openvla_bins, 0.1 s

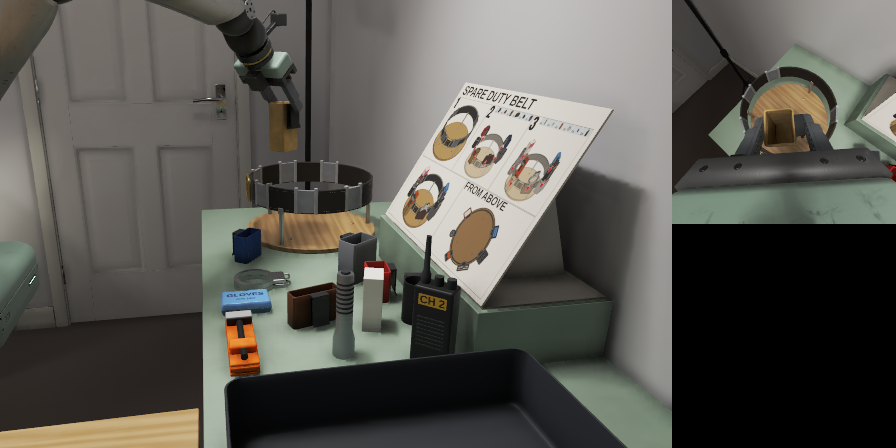R -105 -248 1166, 35 57 75, 83 19 -53, 52. Camera 434, 2 -95 -32

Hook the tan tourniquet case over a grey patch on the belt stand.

115 122 142 129 117 125 97
